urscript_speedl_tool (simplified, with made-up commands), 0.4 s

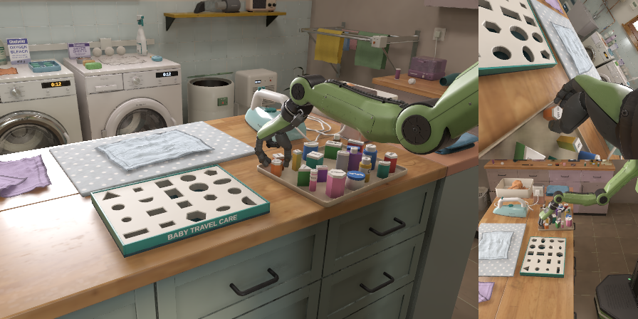R 104 422 990, 20 97 14, -88 12 47, 37, tips 15 21 124, 24 73 125, 6 72 125, -10 40 66. Base. Camera 467, 1 39 92, 100 -2 0

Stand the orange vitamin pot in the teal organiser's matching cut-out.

speedl(in_tool([0.001, 0.001, 0.008, 0.00, 0.00, 0.00]), a=5)
rq_move(199)
set_thumb([0.000, 0.008, 0.000])
set_index([0.000, -0.014, 0.000])
set_middle([0.000, -0.014, 0.000])
set_ring([0.000, 0.000, 0.000])
set_base([0.000, 0.000, 0.000])
